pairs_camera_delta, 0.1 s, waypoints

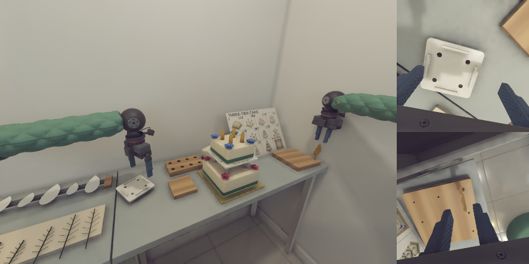R 663 39 793, 0 94 35, 34 33 -88, 30. L -239 152 611, 0 94 35, 80 21 -56, 110. Base. Head 4 20. Camera 467, 0 -94 -35

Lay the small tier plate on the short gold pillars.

R: position x=+1 y=+0 z=+0 | L: position x=-25 y=+30 z=+6 rotation rx=-0.2 ry=-1.7 rz=-0.4 | base forward=+0 left=+0 turn_left=+0.0 | head pan=-0.4 tilt=+0.2
